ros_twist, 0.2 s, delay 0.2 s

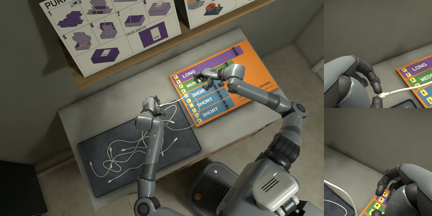R 533 -328 238, 9 49 -87, 98 -18 0, 13, tips 17 26 108, 26 67 109, 6 44 75, -13 40 67. L 632 -106 245, -25 -37 -89, -87 49 4, 0, tips 17 -35 107, 25 -55 109, 6 -45 64, -14 -43 56. Base. Camera 327 151 1508, 22 -19 -96, -78 -62 -5

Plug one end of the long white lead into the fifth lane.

right_twist: {linear: {x: 0.097, y: 0.116, z: -0.088}, angular: {x: 0.24, y: -0.42, z: 0.14}}
right_gripper: {position: 0.013}
right_thumb: {thumb_x: 0.000, thumb_y: 0.000, thumb_z: 0.000}
right_index: {index_x: 0.000, index_y: 0.000, index_z: 0.000}
right_middle: {middle_x: 0.000, middle_y: 0.000, middle_z: 0.000}
right_ring: {ring_x: 0.000, ring_y: 0.000, ring_z: 0.000}
left_twist: {linear: {x: -0.073, y: -0.153, z: -0.141}, angular: {x: -0.57, y: 0.51, z: 0.41}}
left_gripper: {position: 0.000}
left_thumb: {thumb_x: 0.000, thumb_y: 0.000, thumb_z: 0.000}
left_index: {index_x: 0.000, index_y: 0.000, index_z: 0.000}
left_middle: {middle_x: 0.000, middle_y: 0.000, middle_z: 0.000}
left_ring: {ring_x: 0.000, ring_y: 0.000, ring_z: 0.000}
cmd_vel: {linear: {x: 0.000, y: 0.000}, angular: {z: 0.00}}
